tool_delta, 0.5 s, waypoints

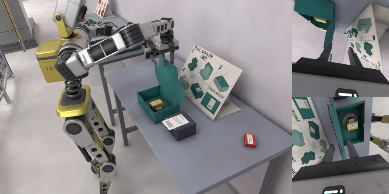R 71 551 1111, 0 100 0, -91 0 -41, 40. L 34 644 1336, 38 37 -85, 91 0 41, 51. Base. Camera 830, -5 56 82, 100 8 0

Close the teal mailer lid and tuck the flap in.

R500500552500500499460 L499496520 B501500500
